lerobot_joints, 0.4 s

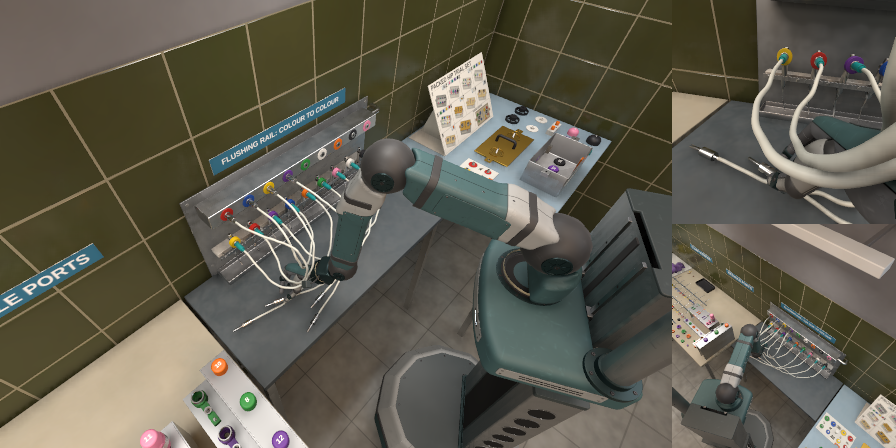R joints 1 67 107 -41 50, 627 25 38, 33 46 -83, 78 -63 -4, 6, tips 15 31 124, 15 62 126, 6 44 75. Torso joints 790. Base. Camera 335 516 983, 18 -63 -75, -96 -28 1
{"j1.pos": 1.1, "j2.pos": 66.5, "j3.pos": 107.0, "j4.pos": -40.5, "j5.pos": 50.1, "grip.pos": 7, "thumb_x.pos": 15.1, "thumb_y.pos": 31.5, "thumb_z.pos": 124.2, "index_x.pos": 15.2, "index_y.pos": 62.4, "index_z.pos": 125.6, "middle_x.pos": 6.4, "middle_y.pos": 43.6, "middle_z.pos": 74.7, "t1.pos": 789.9, "forward.pos": 0.0, "left.pos": 0.0, "turn_left.pos": 0.0}

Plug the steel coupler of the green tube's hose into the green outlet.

{"j1.pos": 0.4, "j2.pos": 69.5, "j3.pos": 103.5, "j4.pos": -40.0, "j5.pos": 50.2, "grip.pos": 7, "thumb_x.pos": 15.1, "thumb_y.pos": 31.3, "thumb_z.pos": 124.3, "index_x.pos": 15.0, "index_y.pos": 62.4, "index_z.pos": 125.6, "middle_x.pos": 6.3, "middle_y.pos": 43.5, "middle_z.pos": 74.7, "t1.pos": 789.9, "forward.pos": 0.1, "left.pos": 0.0, "turn_left.pos": 0.0}
